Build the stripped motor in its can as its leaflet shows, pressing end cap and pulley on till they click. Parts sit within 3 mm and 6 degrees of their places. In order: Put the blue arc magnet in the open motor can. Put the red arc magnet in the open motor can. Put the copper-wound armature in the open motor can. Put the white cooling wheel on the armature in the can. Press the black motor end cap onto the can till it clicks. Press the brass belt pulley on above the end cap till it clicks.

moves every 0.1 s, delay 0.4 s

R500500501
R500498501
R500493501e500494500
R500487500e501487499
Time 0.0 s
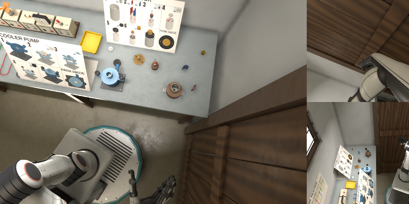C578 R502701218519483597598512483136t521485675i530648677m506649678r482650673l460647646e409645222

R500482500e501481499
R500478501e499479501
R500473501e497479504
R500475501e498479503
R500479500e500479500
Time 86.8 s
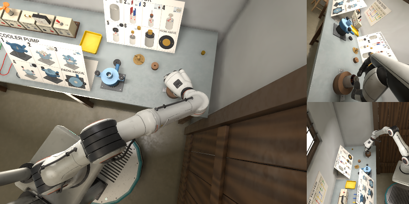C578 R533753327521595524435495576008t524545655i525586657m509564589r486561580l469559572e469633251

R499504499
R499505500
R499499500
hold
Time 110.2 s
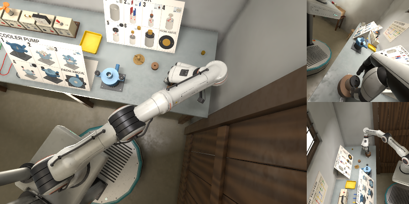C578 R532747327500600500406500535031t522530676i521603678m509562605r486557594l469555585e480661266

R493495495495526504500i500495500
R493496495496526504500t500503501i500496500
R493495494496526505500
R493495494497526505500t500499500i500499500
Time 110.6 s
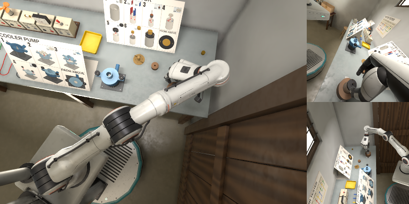C578 R530740326497600494418500557026t522533676i522599678m509562605r486557594l469555585e478652263

R494495494497526505500t500503499i500495499m500500499r500500499l501500499
R494495494498525505500t499502500i499499500m501500500r499500500l501500500
R494496493499526505500m500500501r499500500
R493496493499526505500m500500501r500500501
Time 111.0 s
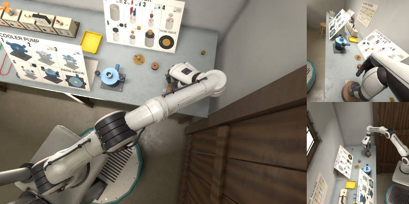C578 R527739323484598491451500587023t522535677i522596678m509562605r486557594l469555585e474641257

R494496493499526506500
R494496494500525506500
R495497495500525506500
R496497495501526505500
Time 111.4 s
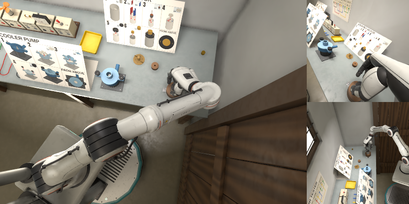C578 R524738321474597496483500599020t521537677i521595678m509562606r485557594l470555585e469632250

R497498497502526505500
R497499498502526505500
R499501500502525505500
R501501502503525505500
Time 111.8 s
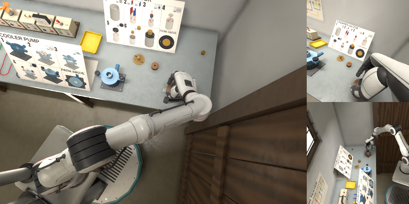C578 R522736320465593510528500596020t521537677i521595678m509562606r486557594l470555585e462624245

R503502504504526505500
R505504507505526504500
R508507511505525503500
R511508515505525503500
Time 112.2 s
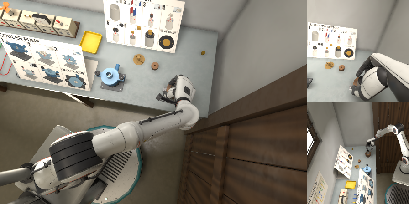C578 R523737321464589529562500578020t521537677i521595678m509562606r486557594l470555585e456618242

R514510518505524502500
R517511521505521501500
R519512524504518501500
R520512525504516500500
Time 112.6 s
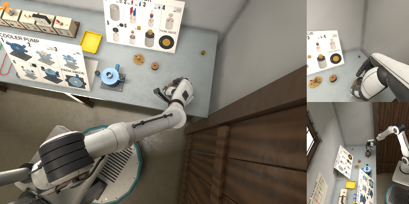C578 R527739326471584546585500553020t521537677i521595678m509562606r486557594l470555585e453617243

R519512525504514500500
R519511524504513499500
R519509522504512499500
R517509521503512499500
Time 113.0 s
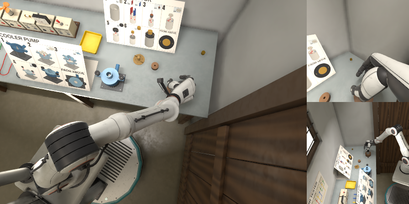C578 R536746338484579559597501524020t521537677i521595678m509562606r486557594l470555585e456621250

R517508520503511498500
R516508521503511498500
R516508520503511498500i501500500m499500500
R516508520503510498500
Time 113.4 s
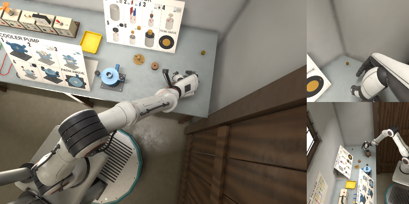C578 R544750346493577564600502509020t521537677i521595678m509562606r486557594l470555585e459627257

R516508520503510498500
R517508520503511498500
R517509521503512498500
R518509522503512497500
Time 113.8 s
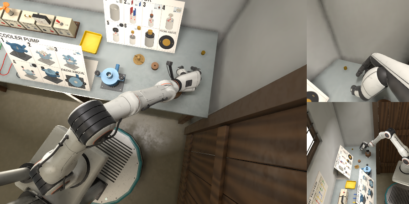C578 R552755356505573568600501492020t521537677i522595678m508562606r486557594l470555585e462634265

R517510523503512497500
R518510524503513497500
R519511524503513497500
R519511524503513497500
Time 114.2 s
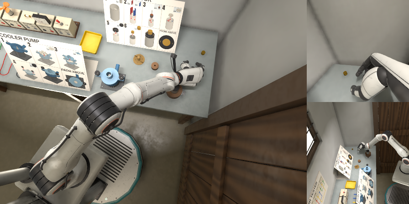C578 R559758364515570570597501477020t521537677i522595678m508562606r486557594l470555585e464643273

R516509520503512497500
R511506515502509497500
R506502508
hold
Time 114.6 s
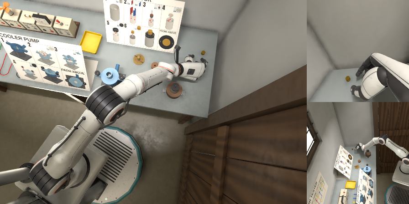C578 R569764376531566569591501458020t521537677i522595678m508562606r486557594l470555585e465657282

R500498500500501499500
hold
hold
hold
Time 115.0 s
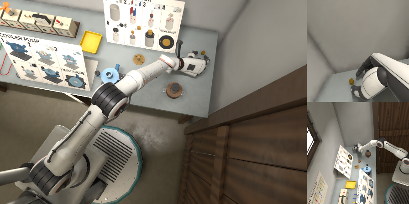C578 R571765379536564568588500453020t521537677i522595678m508562606r486557594l470555585e465665286

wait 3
R500498499
hold
hold
R500499499
hold
R500500500
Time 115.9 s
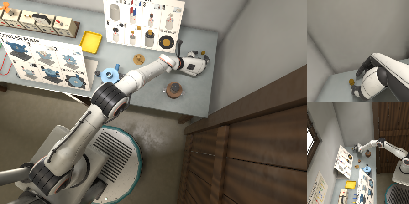C578 R571765379537564567588500452020t521537677i522595678m508562606r486557594l470555585e464665286

R501500501
R502501502
R503501503
R503501503m499500500
R502501502
R503501502
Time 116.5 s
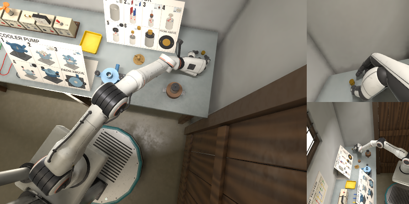C578 R572766380536564567588500452020t521537677i522595678m508562606r486557594l470555585e465666286

R503501503
R502501503
R502500503i501500500m499500500
R503501502
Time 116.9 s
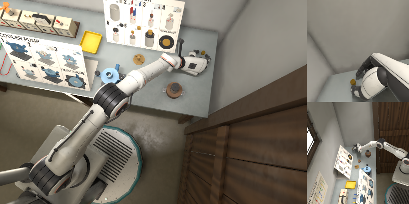C578 R574767381536564567588500452020t521537677i523595678m508562606r486557594l470555585e465669287

R503501502m499500500
R502502502
R502502503i500501500
R501502502i501501500
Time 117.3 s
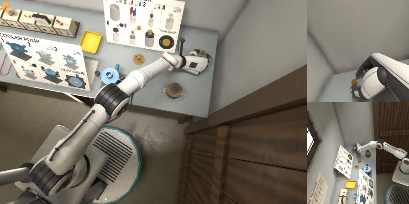C578 R575767383536564567588500452020t521537677i524595678m507562606r486557594l470555585e466672287

R501502502
R501503502i499500500
R501504502i499500500
R501503501
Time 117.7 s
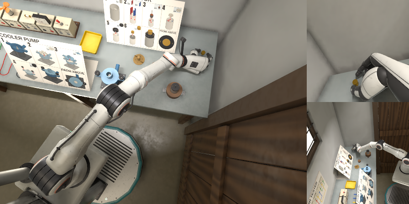C578 R576769384536564567588500452020t521537677i524595678m507562606r486557594l470555585e466675288

R500504500i501500500m499500500
R499499499
hold
hold
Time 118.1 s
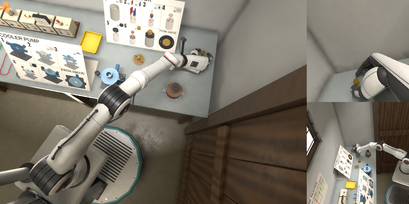C578 R577771385536564567588500452020t521537677i524596678m507562606r486557594l470555585e466678288

hold
hold
hold
Ri501500500
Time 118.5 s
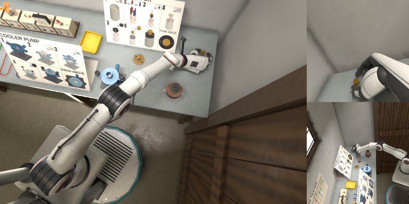C578 R577771385536564567588500452020t521537677i526595678m506562606r486557594l470555585e466678288

Rm499500500
R500498500
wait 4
R499499499
R499499499499500501500
hold
hold
R499500499499500500500
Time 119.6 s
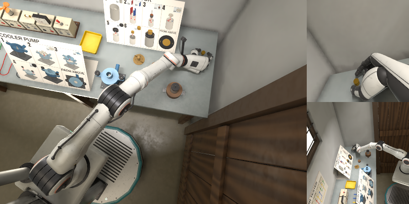C578 R577771385536565567588500452020t521537677i527595678m505562606r486557594l470555585e466678288

hold
R499499500499499501500
hold
R499499499499500500500m499500500
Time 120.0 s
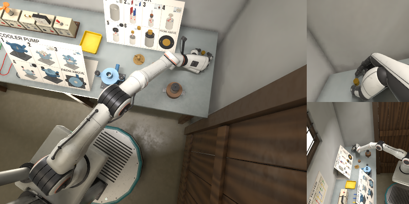C578 R577771385536566566588500452020t521537677i527595678m505562606r486557594l470555585e466678288

hold
R499500499499500500500
R499500499499500501500
R499500499499500501500i500501500
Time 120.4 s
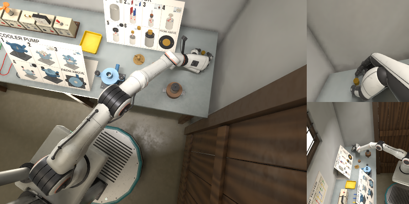C578 R577771386535567566588500453020t521538677i527595678m505562606r486557594l470555585e466678288

Ri501500500m499500500
R499500499499500500500
R499500499498500500500
R499500500498500501500t498499499
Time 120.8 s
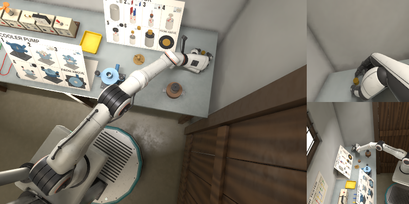C578 R576771385534568565588500453019t522538677i527595678m504562606r486557594l470555585e466678288

Rt497499499
R499500499499500500500
R499499499500500500500m499500500
R500499499500500500500t496498500
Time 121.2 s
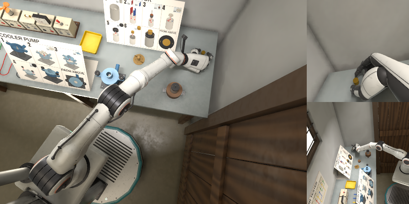C578 R576771386534570563588500453019t523538677i529595679m504562606r486557594l470555585e466678289

hold
Rt496498501
Ri500500499m499500500
hold
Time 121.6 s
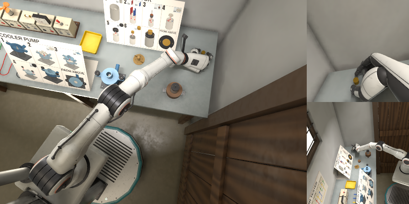C578 R576771386533570563588501453020t522537676i529595679m503562606r486557594l470555585e466679289

R499500499
R499500499499500500500i500501500m499500500
R499499499t497501500i499505500
Rt499505500i499502500
Ri499501500
Rt499506499i499501500
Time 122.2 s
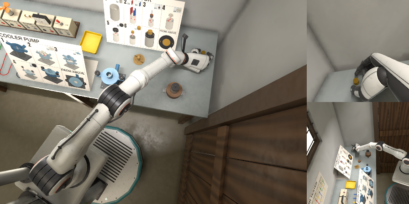C578 R577771385533570563588501453020t522537677i529595678m503562606r486557594l470555585e466679289

Rt499505499
Rt499504500
Ri500505500m499500500
Rt499503500i500505500
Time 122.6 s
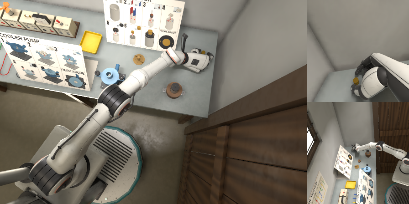C578 R576771386533571563588500453018t522541677i529599678m502561605r486557594l470555585e466678289

Rt499504500i500505500
Rt499504500i499505500
Rt499504500i499505500
Rt499505500i499504500
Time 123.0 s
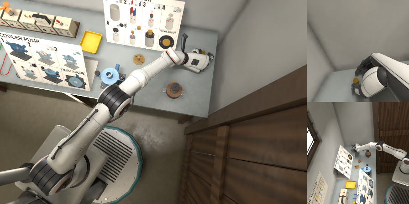C578 R576771385533571563588500453017t522545677i530604678m502561605r486557594l470555585e466678289

Ri499504500
Rt499505499
Rt499505499i499503500
Ri499502500
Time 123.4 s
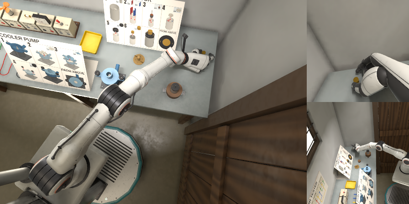C578 R576771385533571563588500453016t522549677i529610678m502561605r486557594l470555585e466678289

Rt499503500
Rt499502500i499501500
Rt499502500
Rt499503500i499501500r499500499
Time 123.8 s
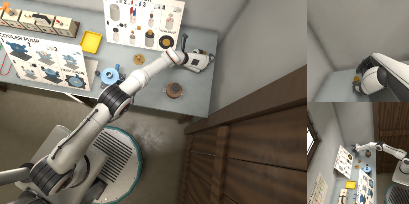C578 R576771385533571563588500453013t522554677i528614678m501561605r486557594l470555585e466679289

Rt499503500
Rt499503500m501501500
Rt499500499
Rt499503498i499496500m500500499r500500498l500500499
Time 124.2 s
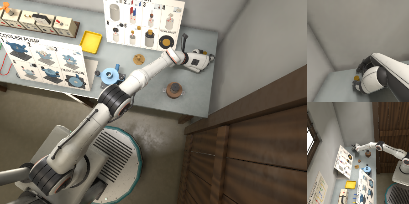C578 R576771385533571563588500453012t522555677i527615678m501561605r486557594l470555585e466678289

Rt500506498i500492500m500499495r500500496l501500496
Rt500506498i500493500r500500496l501501496
Rm500499495r500500496l502501496
Rt500503499i499497499m500500495r500501496l501501496
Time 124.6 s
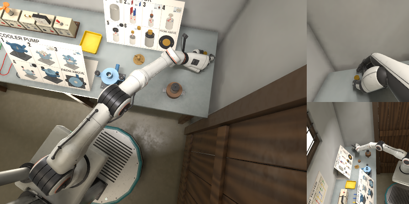C578 R576771385533571563588500453010t522557676i527615678m502562605r485557593l470555585e466679289

Ri498498500m500500495r500501496
Rm500500495r500501496l500501497
Ri498499500m500500495r500501496l500501497
Rt500502500i499498500m501500496r500501496l500501497
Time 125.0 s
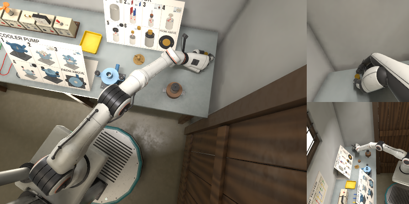C578 R576771385533571562588500453000t522563674i526608678m502561598r485557588l470557579e466679289

Ri499498500m502501497r500501496l500501497
Rt500502500i499498500m503501498r500502497l500501497
Rt500503500i499498500m503502498
Ri499497499m502502498r500502499
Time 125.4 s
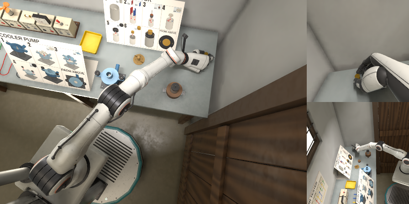C578 R576771385533571562588500453000t522564674i524606678m503561592r485558583l469558575e466679289

Rt500504499m502502499r500502499
Ri500496500
hold
Rt499505499i500495500
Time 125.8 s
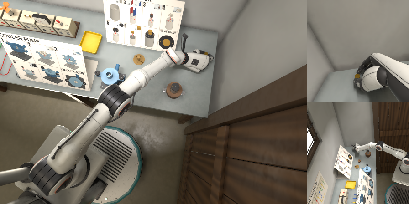C578 R576771385533571563588500453000t522565675i523606678m506563590r486560580l468559572e466679289

Rt500511496i501489498m501499501r500500501l501500501
Rt501516494i501484497
Rm501500500
Rt501517494i501483497r500500499
hold
Rl500500499
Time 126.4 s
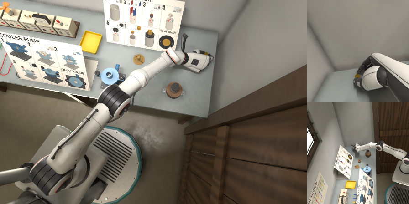C578 R576771385534571562588500453000t522567675i522604678m509564590r486561580l469559573e466679289

hold
R499492498
R498482497
R494469491500502500500
R487461482500503500500
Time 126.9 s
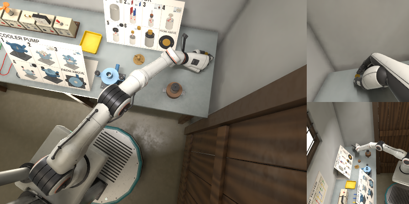C578 R576771385533571562588500453000t521567676i522605678m509564590r486561579l468559572e466678289

R481457476500504500500
R479458472499505500500
R476464468499506501500
R473472463499506501500
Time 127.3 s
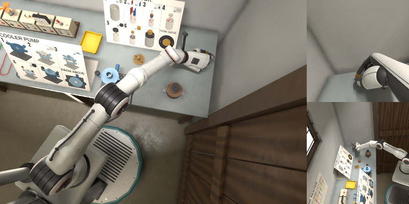C578 R573757380536570562587500450000t521567676i521605678m509564590r486561579l468559572e464665286

R471481460500506501500
R469487457500505501500
R468493456499505501500t500517493m500500499
R468497457499506501500
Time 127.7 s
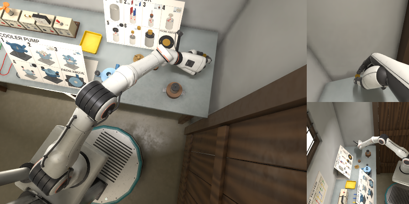C578 R564744367540570559582500443000t521567676i521605678m509564590r486561579l468559572e456643280

R469499457499506500500
R469500456499505500500
R469500456499505501500
R470500458500505501500
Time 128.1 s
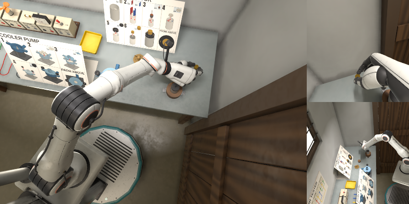C578 R549740346546570555577500436000t520567675i521605678m509564589r486561579l468559572e448629271

R476500467500504500500
R482500476499503500500
R491500487499502501500
R497500495
